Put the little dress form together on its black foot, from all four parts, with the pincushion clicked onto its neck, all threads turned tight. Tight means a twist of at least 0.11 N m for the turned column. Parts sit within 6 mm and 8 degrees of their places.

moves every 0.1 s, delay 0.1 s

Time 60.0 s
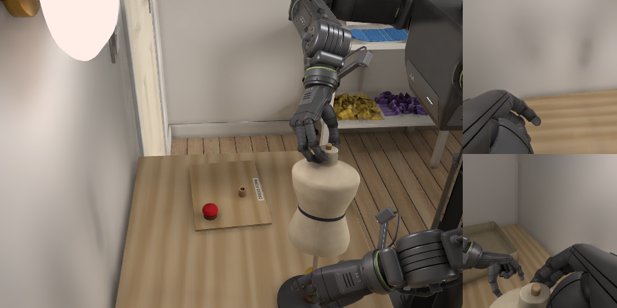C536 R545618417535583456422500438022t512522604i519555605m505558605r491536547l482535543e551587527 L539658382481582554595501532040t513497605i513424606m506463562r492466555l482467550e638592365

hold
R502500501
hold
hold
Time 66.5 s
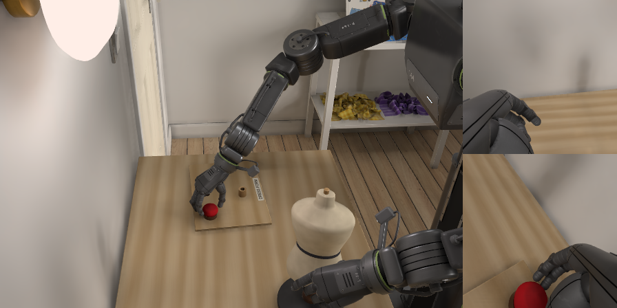C536 R490708484500600499411500455038t513513605i520565606m505563605r491534555l482533550e552627547 L539658382481582554595501532040t513497605i513424606m506463562r492466555l482467550e638593365

Rt500504500i500495500m500495500
Rt500504500i500494500m500495500
Rt500499500i500494500m501500500
Rt500502500i500499500m500499500
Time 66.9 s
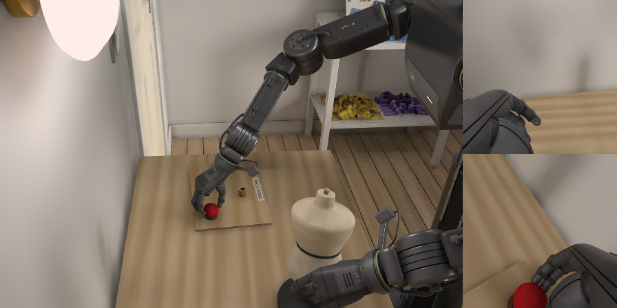C536 R490708484500600499411500455035t513513605i520560606m505561606r491534555l482533550e552627547 L539658382481582554595501532040t513497605i513424606m506463562r492466555l482467550e638593365

Rt501513498i500496499m500494498r500500499l500500499
R501500501t502524494i499492497m500489496r500500497l501500498
Rt502529491i499487496m500487494
Rt502527492m500487495l501501498
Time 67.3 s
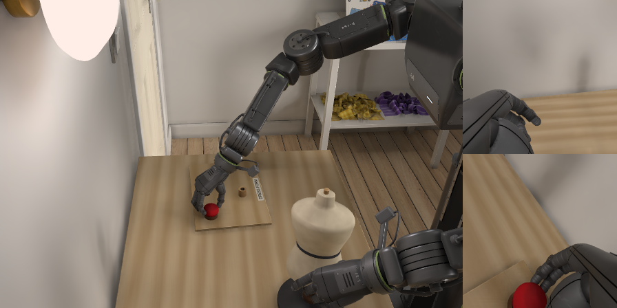C536 R490708484500600500411500455031t513517604i520560605m505560605r491534553l482533548e552627546 L539658382481582554595501532040t513497605i513424606m506463562r492466555l482467550e638593365

Rt502527492i498486497m499485495r500500498l501500498
R501498501r500500498
R502489500m499484494r500500498l500500498
R504478498500499500500
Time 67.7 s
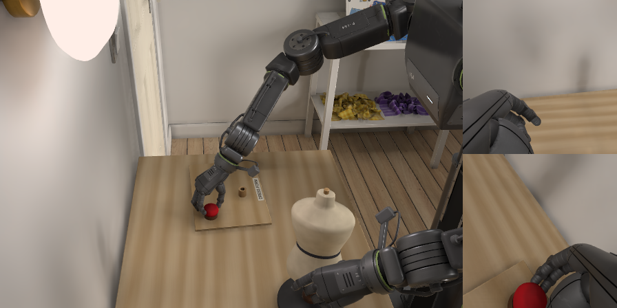C536 R490707484500600500411500455030t513517605i519559605m505560606r492534551l483533546e552627547 L539658382481582554595501532040t513497605i513424606m506463562r492466555l482467550e638593365

R509463491500496500500r500500498l500500498e492475510
R516452483500494500500e491469510
R523446476500491500500e490465506
R528442470500490500500m500485494r500501498l500501499e491464501
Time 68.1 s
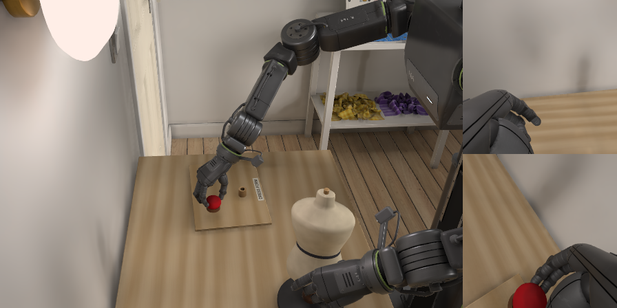C536 R494694479500600500413499450030t513517605i519559605m505560606r492533550l482533544e550619550 L539658382481582554595501532040t513497605i513424606m506463562r492466555l482467550e638593365

R531441466500488500500
R533441465500488500500
R534442464500487499500
R534443463500486499500
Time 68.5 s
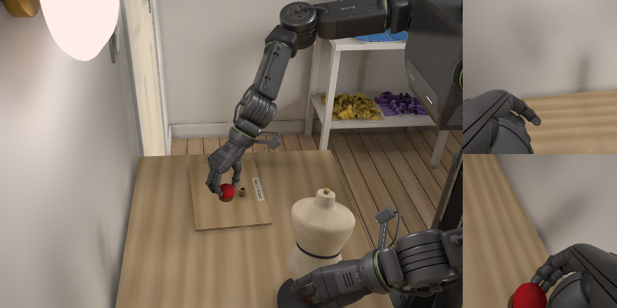C536 R504674467499600500421499439030t513517605i519559605m505560606r492534548l482534544e548608550 L539658382481582554595501532040t513497605i513424606m506463562r492466555l482467550e638593365

R535444462500486499500r500501499l500501499e498468484
R535445461500486500500e500467481
R536446461500486500500
R536446460500485500500
